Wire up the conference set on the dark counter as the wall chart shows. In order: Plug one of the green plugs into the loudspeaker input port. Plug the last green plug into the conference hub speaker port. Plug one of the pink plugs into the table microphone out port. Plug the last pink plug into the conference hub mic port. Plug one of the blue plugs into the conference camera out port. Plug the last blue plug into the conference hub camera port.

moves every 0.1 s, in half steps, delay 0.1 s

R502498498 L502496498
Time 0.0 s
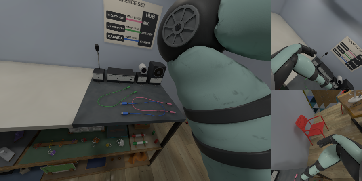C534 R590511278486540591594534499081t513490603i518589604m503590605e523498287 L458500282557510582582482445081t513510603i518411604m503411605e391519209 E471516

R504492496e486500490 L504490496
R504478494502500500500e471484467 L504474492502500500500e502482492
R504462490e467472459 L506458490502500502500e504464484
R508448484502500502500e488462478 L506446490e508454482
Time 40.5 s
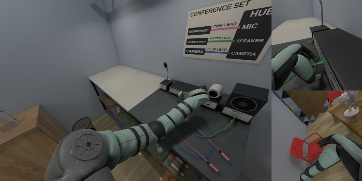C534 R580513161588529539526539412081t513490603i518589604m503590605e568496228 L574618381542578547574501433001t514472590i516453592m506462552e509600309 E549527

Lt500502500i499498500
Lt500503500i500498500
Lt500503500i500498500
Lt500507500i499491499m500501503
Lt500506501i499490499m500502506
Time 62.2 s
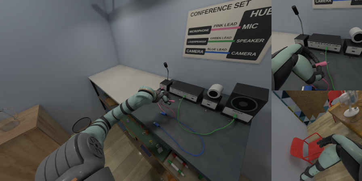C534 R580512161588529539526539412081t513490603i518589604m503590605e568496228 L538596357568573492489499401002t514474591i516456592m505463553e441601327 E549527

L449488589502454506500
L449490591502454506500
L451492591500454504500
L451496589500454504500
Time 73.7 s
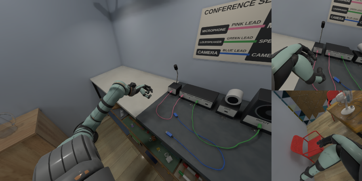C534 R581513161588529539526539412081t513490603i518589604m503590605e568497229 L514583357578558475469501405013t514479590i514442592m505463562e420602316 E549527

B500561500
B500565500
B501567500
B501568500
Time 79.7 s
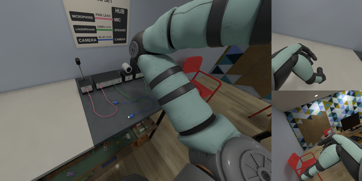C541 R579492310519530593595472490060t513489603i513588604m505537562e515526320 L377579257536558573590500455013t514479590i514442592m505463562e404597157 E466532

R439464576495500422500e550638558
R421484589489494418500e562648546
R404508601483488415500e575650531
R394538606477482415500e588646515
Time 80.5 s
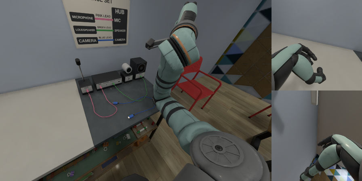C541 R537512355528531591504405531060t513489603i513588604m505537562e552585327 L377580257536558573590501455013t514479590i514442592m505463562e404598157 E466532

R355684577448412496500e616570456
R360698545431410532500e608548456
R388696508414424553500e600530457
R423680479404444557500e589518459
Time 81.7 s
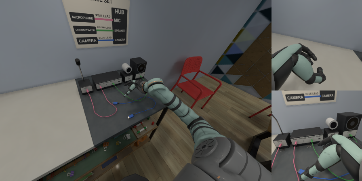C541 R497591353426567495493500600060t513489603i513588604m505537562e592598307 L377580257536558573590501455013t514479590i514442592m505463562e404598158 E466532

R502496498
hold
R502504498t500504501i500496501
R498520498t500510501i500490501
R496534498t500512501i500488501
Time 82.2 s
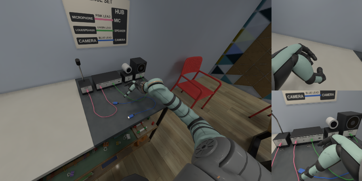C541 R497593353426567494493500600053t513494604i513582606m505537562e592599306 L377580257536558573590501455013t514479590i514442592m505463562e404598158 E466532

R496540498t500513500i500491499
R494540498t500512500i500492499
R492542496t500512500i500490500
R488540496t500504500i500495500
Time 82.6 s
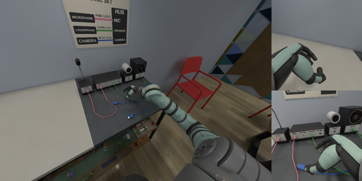C541 R495603352426567494492500600031t513509605i513569605m505537562e591605301 L377580257536558573590501455013t514479590i514442592m505463562e404598158 E466532

R486538498t500505500i500495500m500500499
R484536497t500501500m500499500
R484530497t500503500i500495500m500499500
R488520498t500504500m500500501
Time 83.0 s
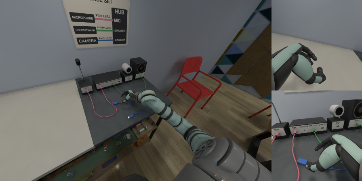C541 R491611352426567495493500600025t513513605i513564605m505536562e587609298 L377580257536558573590501455013t514479590i514442592m505463562e404598158 E466532

Rt500504500
Ri500497500m500501500
R502496498t500507499i500491499m500500498
Rt500501500i500499500m500500499
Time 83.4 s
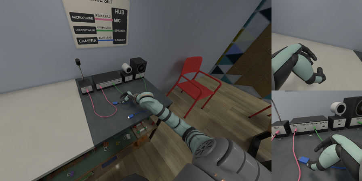C541 R491613352426567495493500600018t513518604i513559605m505537562e587610298 L377580257536558573590501455013t514479590i514442592m505463562e404598158 E466532

Ri500502500
Rm500500501
R502494498t500499500
hold
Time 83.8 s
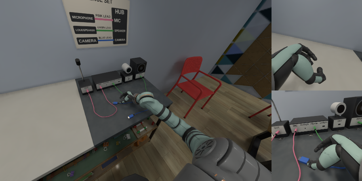C541 R491612352426567495493500600018t513517605i513560605m505536562e587610298 L377580257536558573590501455013t514479590i514442592m505463562e404598158 E466532

hold
hold
R488508498
R476518495500502500500
R474522495
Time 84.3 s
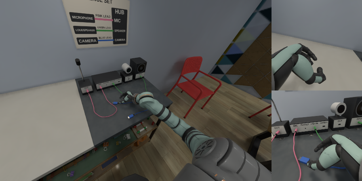C541 R489614352426567495493500600019t513517604i513561605m505536562e584612297 L377580257536558573590501455013t514479590i514442592m505463562e404598158 E466532

R476526495
R486522498500500502500
R494518498
hold
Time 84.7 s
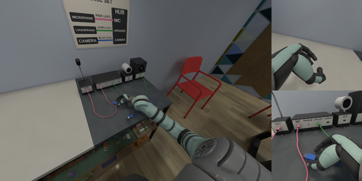C541 R484620351426567495493500600019t513517604i513561605m505536562e581614296 L377580257536558573590501455013t514479590i514442592m505463562e404598158 E466532

R502500498
Rt499500500
Ri499500500
Rt499503500i500498500
Rt499505500i500495500
hold
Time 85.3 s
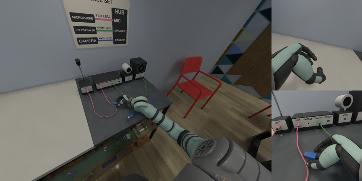C541 R484620351426567495493500600016t514520604i513560605m505536562e581615296 L377580257536558573590501455013t514479590i514442592m505463562e404598158 E466532

Rt499505500i500495500
Rt499504500i500495500
Rt499504500i500495500
R500500500t499504500i500494500
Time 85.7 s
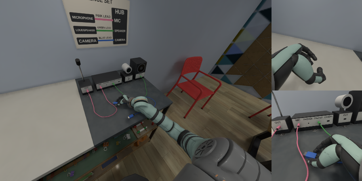C541 R484620351426567495493500600008t514524605i514554606m505536562e581615296 L377580257536558573590501455013t514479590i514442592m505463562e404598158 E466532

Rt499505500i500494500
Rt499501499i500498499
Rt499506498i500493498m500500499
Rt500511497i501489496m500500497
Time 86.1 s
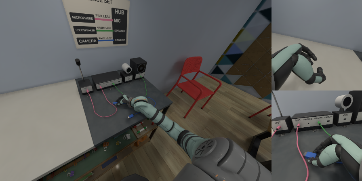C541 R484620351425566495493500600006t514525605i513552606m505536562e580615296 L377580257536558573590501455013t514479590i514442592m505463562e404598158 E466532

Rt500514496i502486495
Rm500500497
Rt500514496i502486495m500500497
hold
Rm500500497
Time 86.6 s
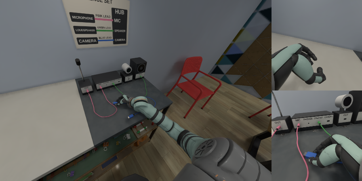C541 R484620351425566495493500600004t514527605i513551605m505537557e580615296 L377580257536558573590501455013t514479590i514442592m505463562e404598158 E466532

hold
R502496500
R504476500500502500500m500500498
R508452502500506500500t500512496i502488496m500500498
R522432511500518500500t500507498i501492498
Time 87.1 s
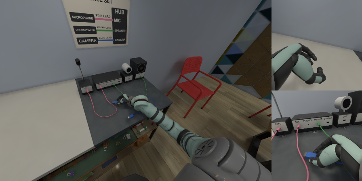C541 R485615352425567497496500600005t513527605i513551605m505537554e580614297 L377580257536558573590501455013t514479590i514442592m505463562e404598157 E466532

R537428521500534500500t501506498i501493498m500501499
R549448532500548500500t501508498i501492498
R557472540500556500500t501509497i502490497
R564486550500560498500t501511497i502489496e466516489
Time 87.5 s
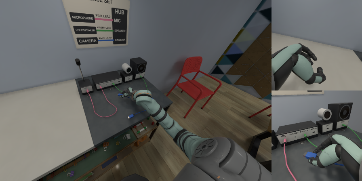C541 R495605359428567521528500596006t513526604i513551606m505538553e575616296 L377580257536558573590501455013t514479590i514442592m505463562e404598158 E466532

R566494558500560498500t501512497i502488496e464512497
R566496568500558500500t501513496i502487495m500500499e460508503
R561498576500556500500t501514495i502486495e458500513
R547502586500552498500e453490526
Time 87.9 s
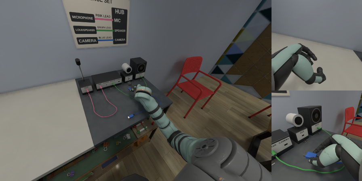C541 R510604375444567549566501575005t513527604i513551605m506538553e567617297 L377580257536558573590501455013t514479590i514442592m505463562e404598158 E466532

R531508591500546498500e449480538
R503514590502534498500t501514496e448472544
R477520585502522498500e450464546
R467520571502514500500e456464542
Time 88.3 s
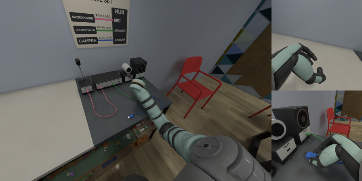C541 R512608395459568561583500555005t513526604i513551605m506538552e556611307 L377580257536558573590501455013t514479590i514442592m505463562e404598157 E466532

R470520555502508500500e465468535
R477516541
R483510527
R492504514
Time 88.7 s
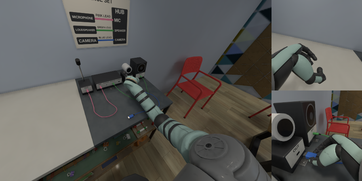C541 R506612405462567563585500552005t513527605i513551605m506538552e551606312 L377580257536558573590501455013t514479590i514442592m505463562e405598157 E466532

hold
R502498498t501510497i502490497
Rt501506498i501494498
Rm500500501
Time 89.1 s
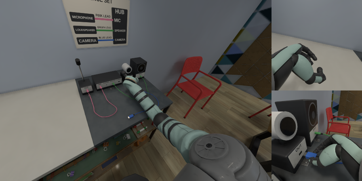C541 R506612406461567563585500552006t513526605i513551606m506538552e550605313 L377580257536558573590501455013t514479590i514442592m505463562e404598157 E466532

Rm500500502
R500496500498500502500
R498494502496500504500
R496494504498500504500
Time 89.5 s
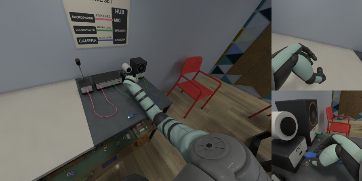C541 R505612406460568562585502552006t514526604i513551605m506538554e550605313 L377580257536558573590501455013t514479590i514442592m505463562e404598157 E466532

R496496506
R496496508
R496496508
R498496506
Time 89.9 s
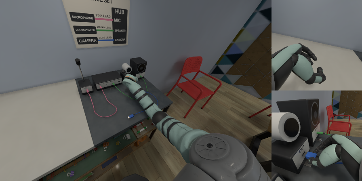C541 R504612408460567562585502552006t514526604i513551605m506538554e548604314 L377580257536558573590501455013t514479590i514442592m505463562e405598157 E466532

R498496506
R496498506t501507498i501493498
R498498504t501509498i501491498
Rt502510498i502490497m500500499
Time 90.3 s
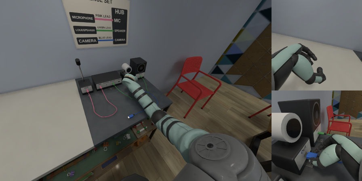C541 R503611409460567562585502552005t512527604i513552605m506538554e547603315 L377580257536558573590501455013t514479590i514442592m505463562e404598158 E466532

Rt503511497i502488496
Rt503512496i502486495
R500498498t503513496i502485495m500500499
R504498492
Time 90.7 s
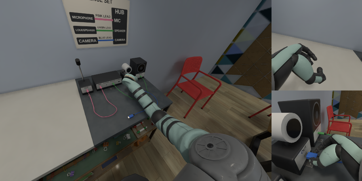C541 R504611409460567562585502552005t513527604i513551605m506538553e548603315 L377580257536558573590501455013t514479590i514442592m505463562e404598158 E466532

R508498488
R512496486t502511497i502488496
R510496488t501507498i501492498
R502496496t501506498i501494498m500500501
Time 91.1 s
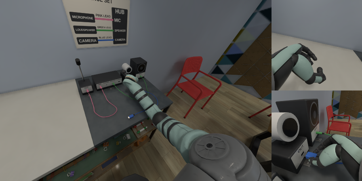C541 R505611406460567562585502552005t514526604i513551606m506538553e549605313 L377580257536558573590501455013t514479590i514442592m505463562e405598157 E466532

R498498504
R496496508i501493498
R496496506m500500501
hold
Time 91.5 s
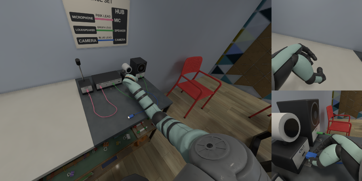C541 R504611408460567562585502552006t514526604i513551606m506538554e548604314 L377580257536558573590500455013t514479590i514442592m505463562e405598157 E466532

hold
hold
hold
R502498498502500496500
R502498498504500490500
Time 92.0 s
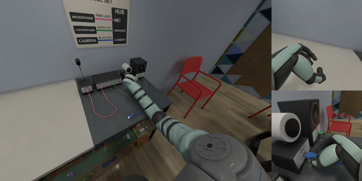C541 R504611408460567562585502552006t514526604i513551606m506538554e548604314 L377580257536558573590501455013t514479590i514442592m505463562e404598157 E466532

R500498500
R498496504
R498496506
R498498506e498488510
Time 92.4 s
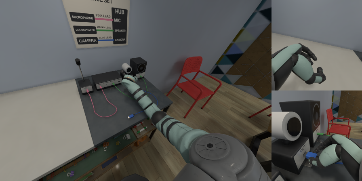C541 R504611408463568563585498552006t514526604i513552606m506538554e547603314 L377580257536558573590501455013t514479590i514442592m505463562e404598157 E466532

R498498506t500507498i501491497
Rt501509498i502490497
R498498502t502510497i502489496m500500499
Rt502512497i502487496
